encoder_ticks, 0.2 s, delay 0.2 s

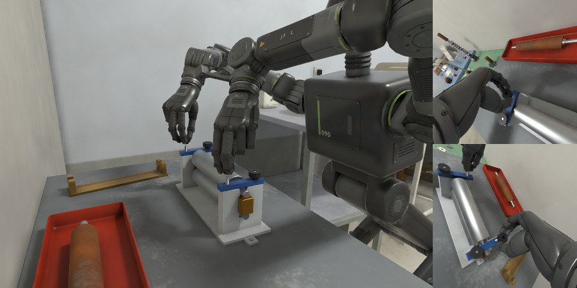R joints 135 46 -113 108 -80 51 -157, 518 -126 152, 0 0 -100, 78 63 0, 20, tips 15 29 124, 24 64 125, 6 64 124, -10 42 56, -22 42 51. L joints 137 21 -113 103 90 -96 122, 511 119 154, 1 1 -100, -66 -75 -1, 20, tips 15 -29 124, 24 -64 125, 6 -64 125, -10 -42 56, -22 -41 51. Torso joints 178. Base. Camera 738 584 340, -39 -88 -27, -92 40 0
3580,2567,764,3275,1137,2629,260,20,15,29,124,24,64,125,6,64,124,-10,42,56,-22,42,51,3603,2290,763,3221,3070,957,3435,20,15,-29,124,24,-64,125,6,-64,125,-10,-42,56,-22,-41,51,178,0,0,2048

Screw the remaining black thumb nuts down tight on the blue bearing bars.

3578,2570,767,3273,1143,2630,247,5,16,38,121,23,58,123,6,60,123,-11,42,57,-22,42,51,3599,2292,765,3217,3074,958,3433,5,16,-40,121,23,-59,123,6,-59,123,-10,-41,57,-21,-41,51,178,0,0,2048
